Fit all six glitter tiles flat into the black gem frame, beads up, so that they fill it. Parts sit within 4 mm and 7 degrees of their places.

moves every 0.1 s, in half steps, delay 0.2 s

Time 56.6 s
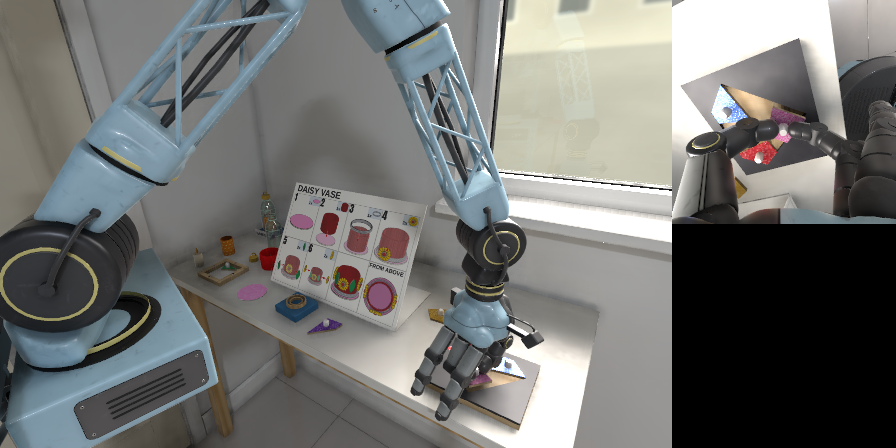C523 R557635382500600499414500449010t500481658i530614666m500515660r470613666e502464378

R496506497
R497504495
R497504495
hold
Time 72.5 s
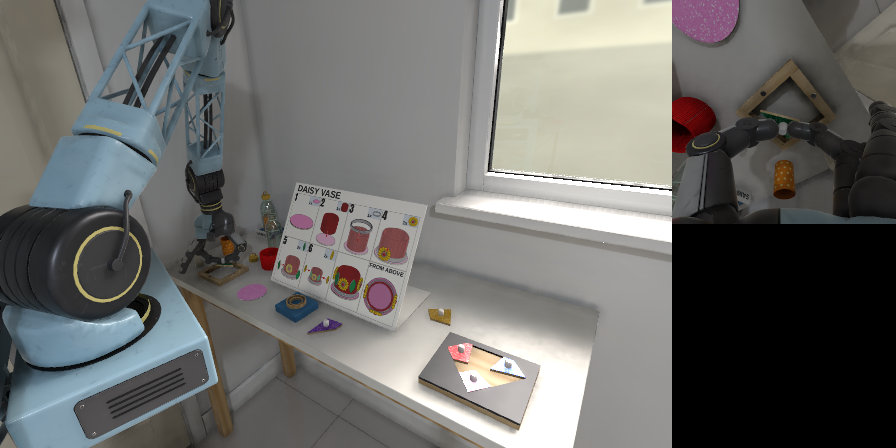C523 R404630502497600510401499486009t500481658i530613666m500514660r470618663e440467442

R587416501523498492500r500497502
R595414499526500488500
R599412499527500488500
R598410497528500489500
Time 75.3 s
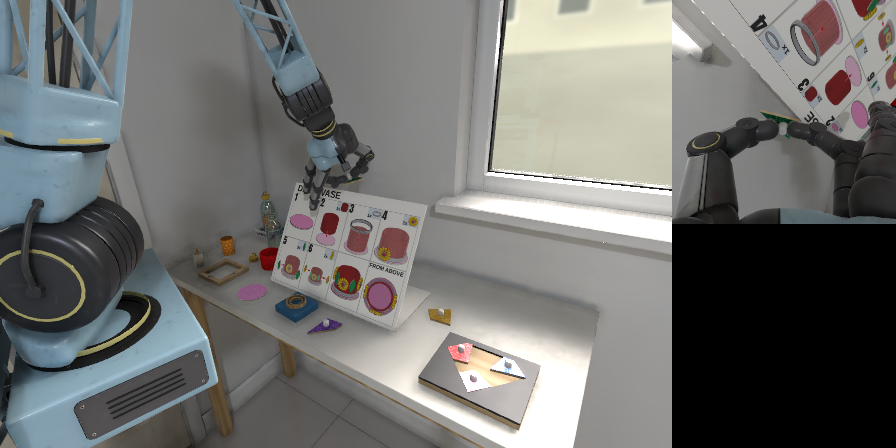C523 R506565479528578556409540490009t500481658i530613666m500514660r470613666e450431365

R573526420490500494500e536510465
R576536409486500496500e550516455
R576546400484500500500e559522450
R569556401482498501500e565530444
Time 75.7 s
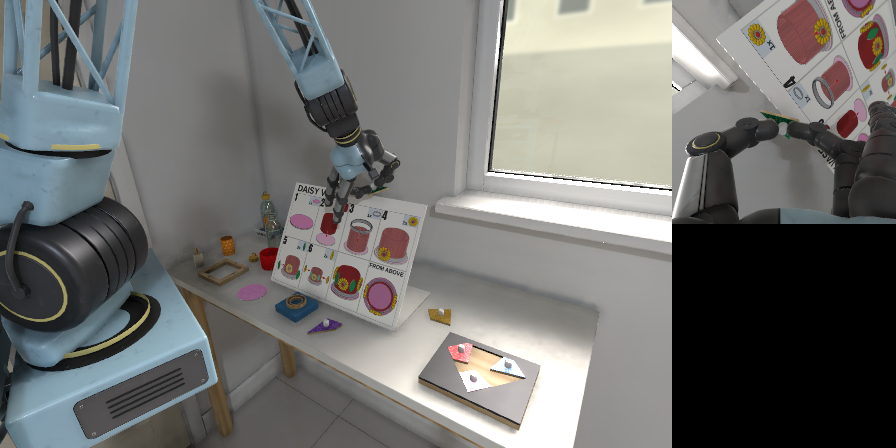C523 R521569464531581550410543487009t500481658i530613666m500514660r470613666e457433358

R563562398481496503500e572536440
R559566398480496506500e577542436
R551570397481496510500e579548432
R548574399479494511500e578558430
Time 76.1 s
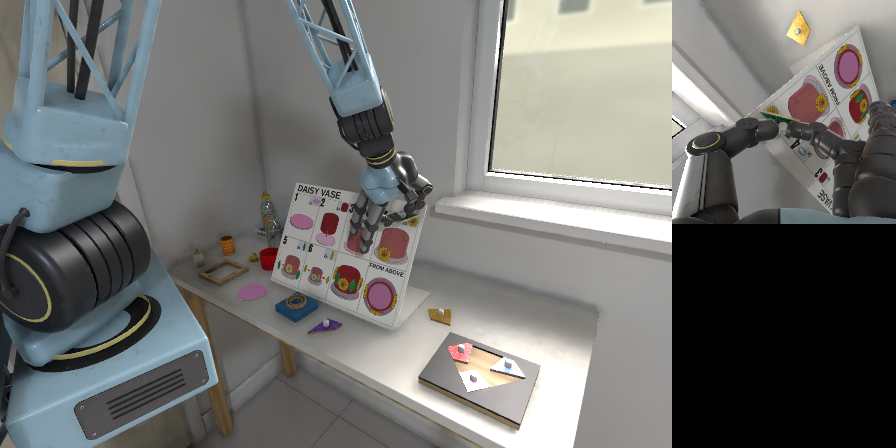C523 R535581443529586541411540480009t500481658i530613666m500514660r470613666e470439346

R545576398478494514500e576564430
R543576399477494517500e575570432
R540578401476494520500e573572438
R538580402476492520500e570576449
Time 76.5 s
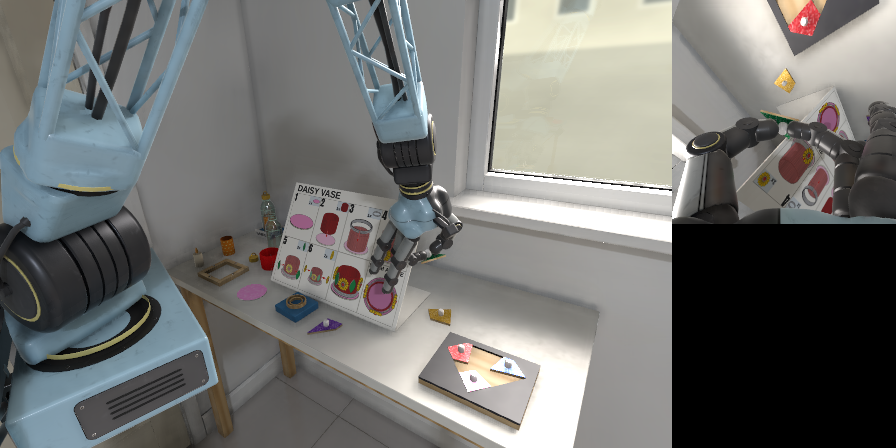C523 R544596423520594529409528471009t500481658i530613666m500514660r470613666e486450331

R536582403477492521500e566578458
R533582409477492521500
R528580421481494519500
R522576440485494515500
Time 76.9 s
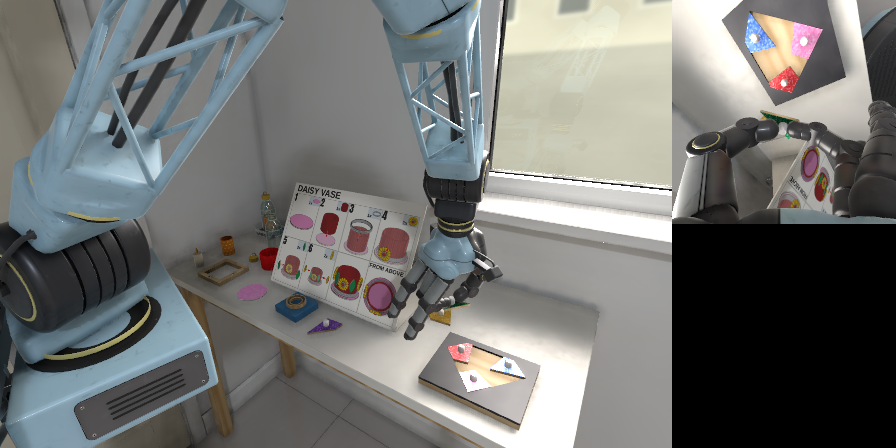C523 R552612402505599515408510462009t500481658i530613666m500514660r470613666e501466319

R513568461489496508500
R506556478493498504500
R503538494
R501522497
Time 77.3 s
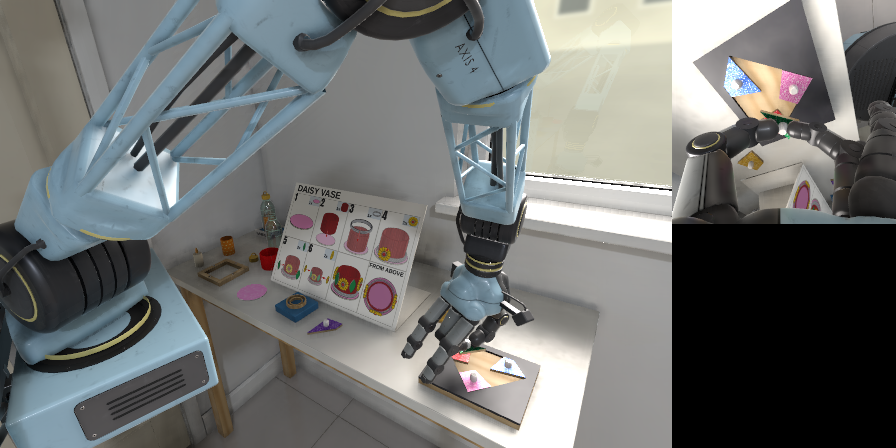C523 R556627391495600506409498458009t500481658i530613666m500514660r470613666e511479316

R500510500
hold
hold
hold
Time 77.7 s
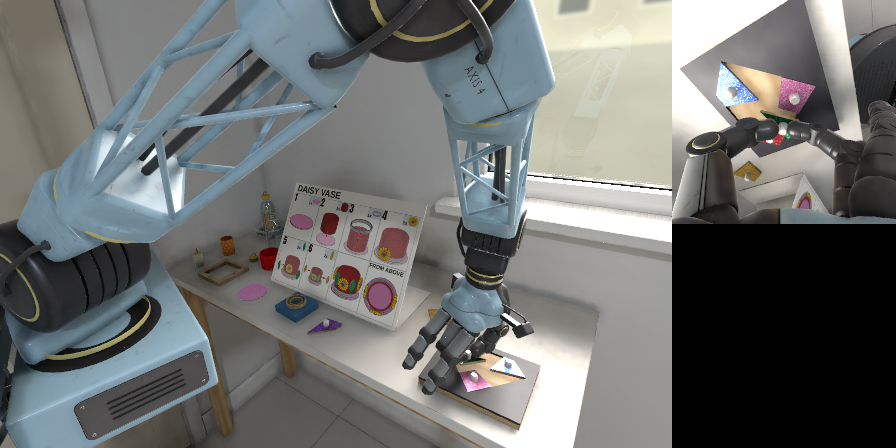C523 R556632390495600506409497458009t500481658i530613666m500514660r470613666e514483317

R498500501498500501500
hold
hold
hold
R500506500
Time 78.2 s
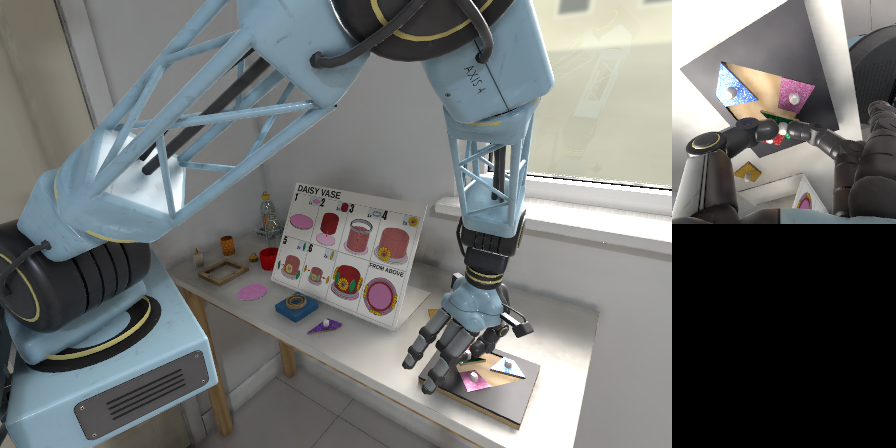C523 R556632391494600505409497458009t500481658i530613666m500514660r470613666e514483317

R501510502502500499500
R500512500
R500510500
R500508500
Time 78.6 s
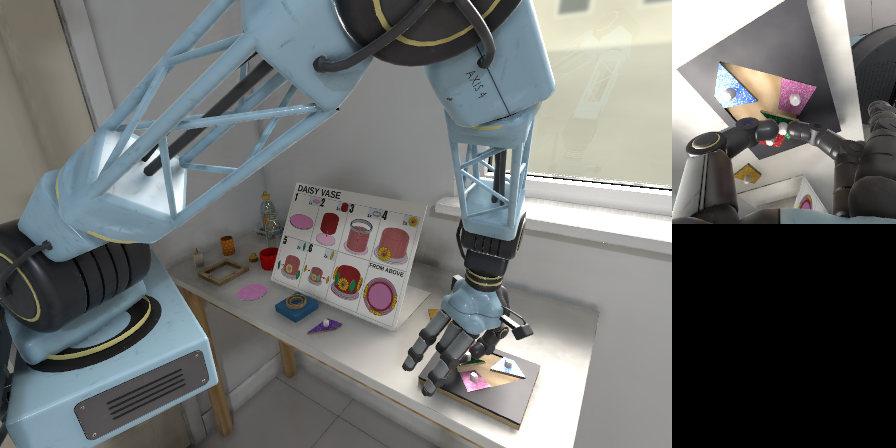C523 R556633391494600505409497458009t500481658i530613666m500514660r470613666e514483317

R501506502
hold
hold
hold
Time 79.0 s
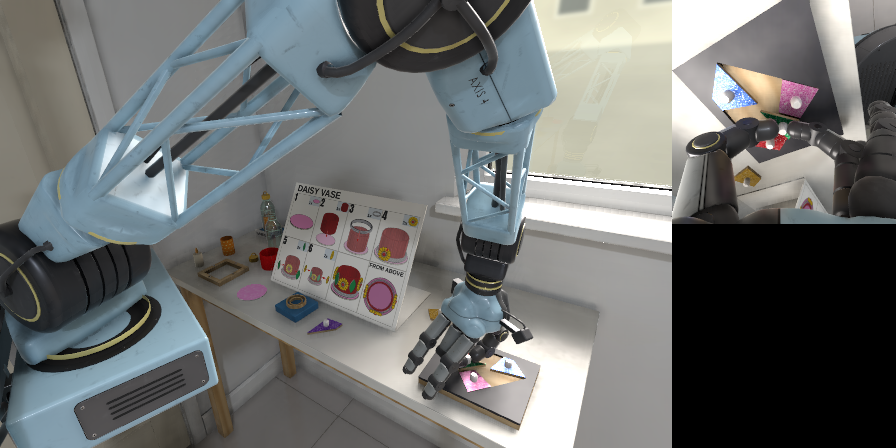C523 R556635391495600506409497458009t500481658i530613666m500514660r470613666e515484317

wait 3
R497500499
R497504499
R499506498
R500508500
R500506500
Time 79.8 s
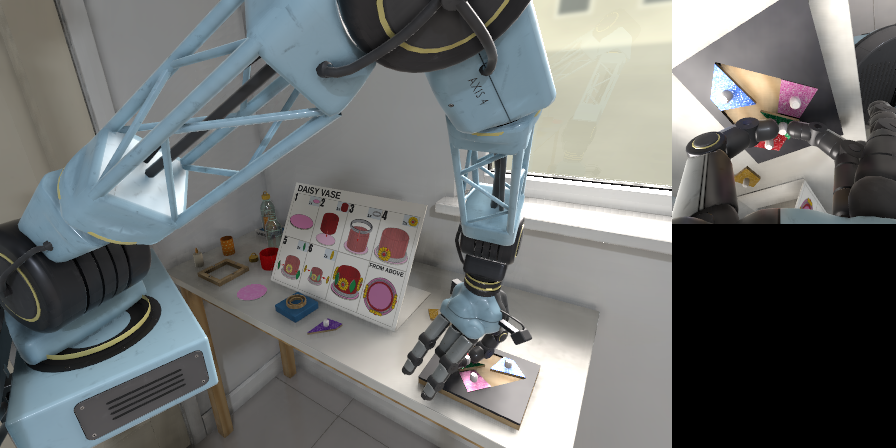C523 R556635391495600506409497458009t500481658i530613666m500514660r470613666e515484318

R500506500
R497504499
R497506499
R497508499
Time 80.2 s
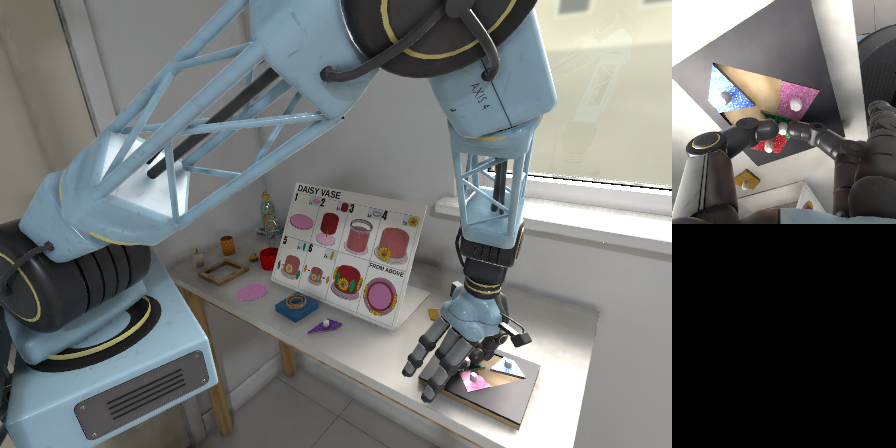C523 R556636391495600506409497458009t500481658i530613666m500514660r470613666e516485318

R500508500
R500498500
R500498500
hold
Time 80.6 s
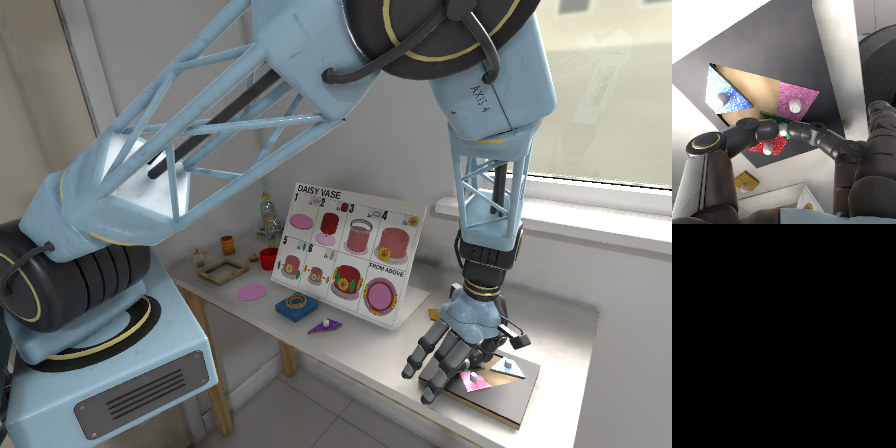C523 R556637390495600506409498458009t500482657i530613666m500514660r470613666e516485318

hold
hold
hold
Rm500498500
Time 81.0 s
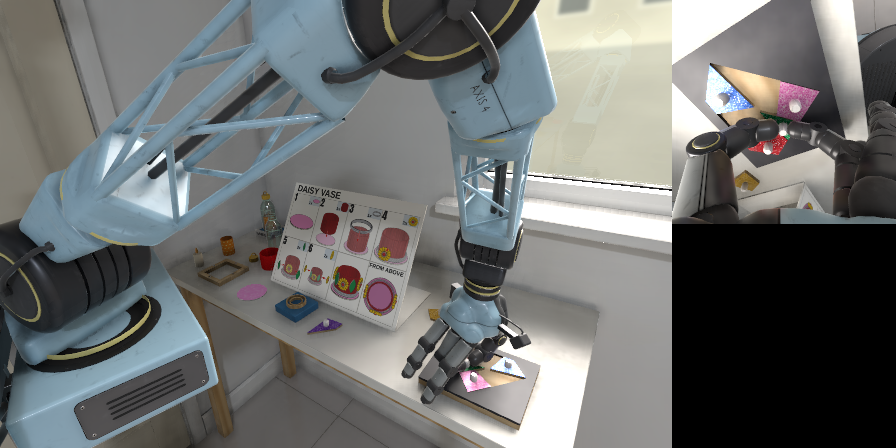C523 R556637390495600506409497458009t500482658i530613666m500514660r470613666e516485318

Rt500501500m500499500
Rt500499500m500500499
Rm500501500
Rt500498500
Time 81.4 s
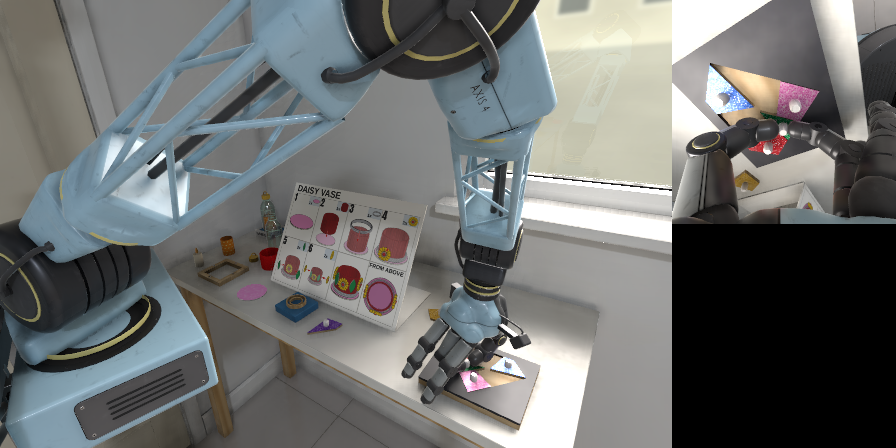C523 R556637390495600506409497458010t500481658i530613666m500514660r470613666e516485318

Rm500501500
Rt500497500m500503500
Rt500497500
hold
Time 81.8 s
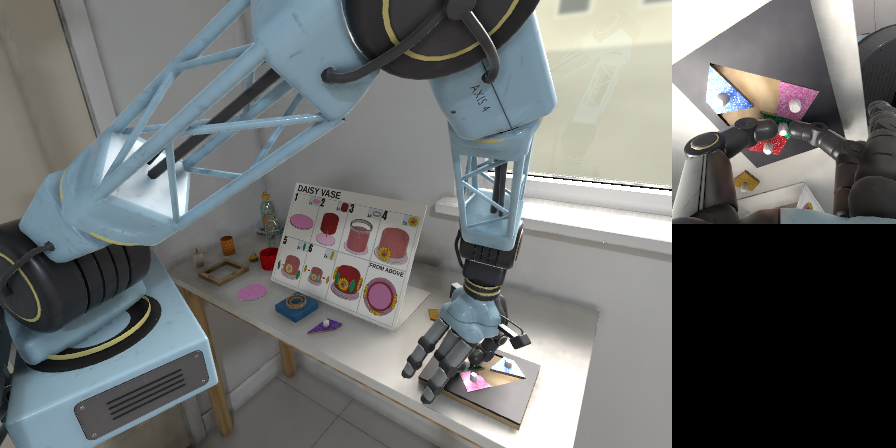C523 R556637390495600506409497458013t500480658i530613666m500516660r470613666e516485318

hold
R500498500
R500492500
R500482500i500503498m500501500r500503498
R499464503t500501500i500507495r500507495
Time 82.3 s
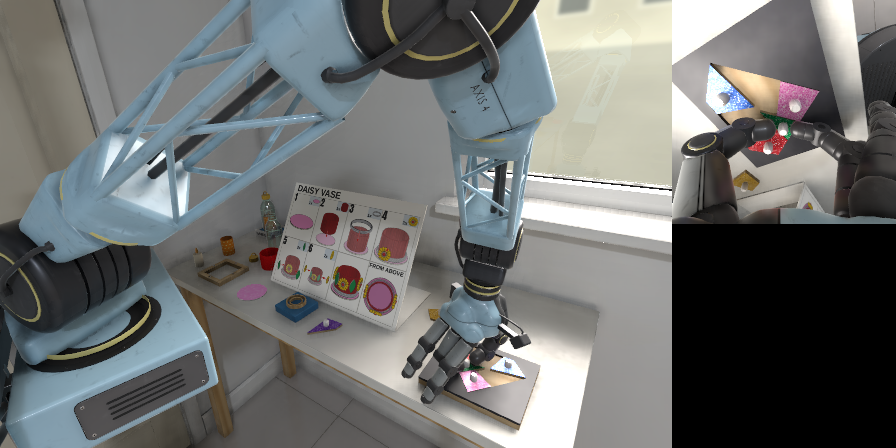C523 R556637390495600506409497458017t500477658i530613666m500518660r470613666e516485318

R500452509499500498500i500509493r500509493
R502454538498492492500i500508494r500508494
R506468570500484487500i500505495
R506482604500476487500i500503497r500503497
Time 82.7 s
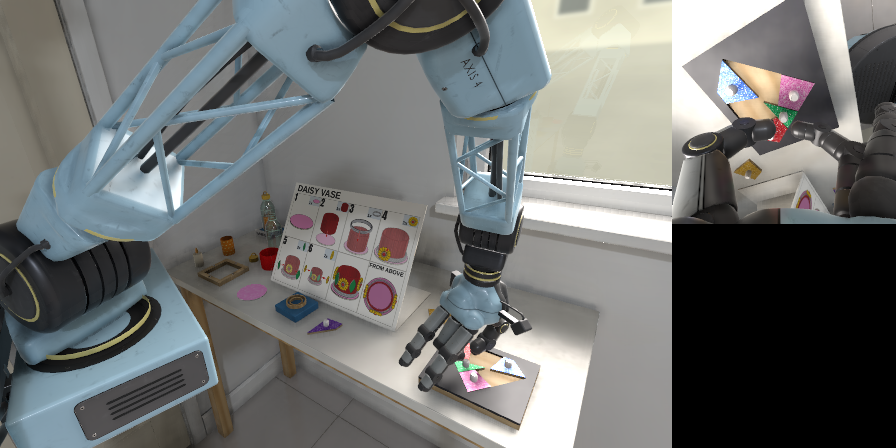C523 R556629391496600505409498458018t500478658i530620661m500519660r470620661e513481317

R505490620500474491500i500502498
R501500629499472498500
R496506627496472505500r500501499
R493508613495476512500
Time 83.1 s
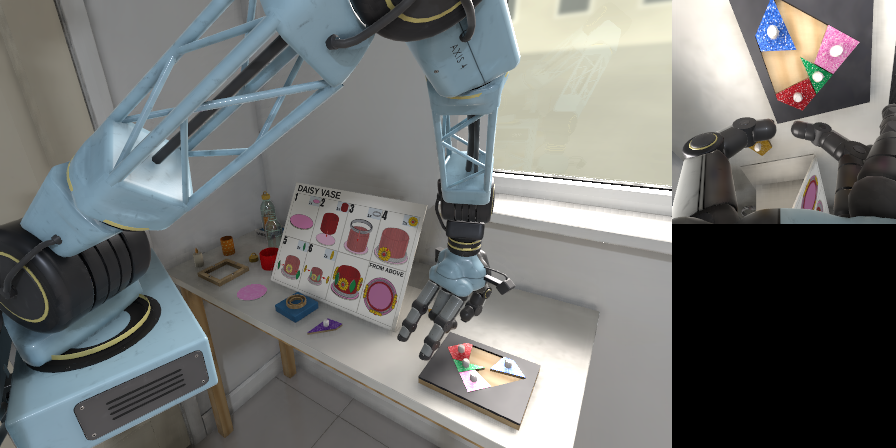C523 R557626412502600505417505444018t500478658i530624657m500519660r470624658e515479330

R492510595494482514500
R495524562498488513500
R496538534499494507500
R497538511
